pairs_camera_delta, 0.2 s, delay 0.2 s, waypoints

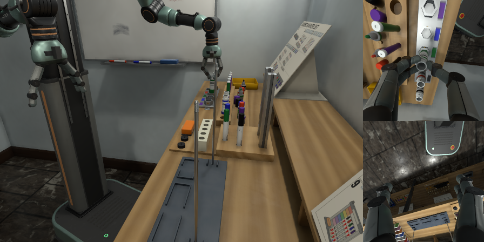R -352 -78 690, 2 91 41, 53 -35 77, 126, tips 0 -75 146, 12 74 147, -12 74 147. L 150 -222 1189, 5 92 40, -98 -2 18, 11, tips 0 13 145, 12 -13 146, -12 -16 146. Base. Camera 1201, -2 -91 -41

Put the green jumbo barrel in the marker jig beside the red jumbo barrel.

R: position x=+0 y=+0 z=+1 | L: position x=-3 y=+17 z=+11 rotation rx=+0.1 ry=+0.1 rz=+0.1 grip=-11 thumb thumb_x=+0 thumb_y=-11 thumb_z=-4 index index_x=+0 index_y=+9 index_z=-3 middle middle_x=+0 middle_y=+9 middle_z=-3 | base forward=+0 left=+0 turn_left=+0.0
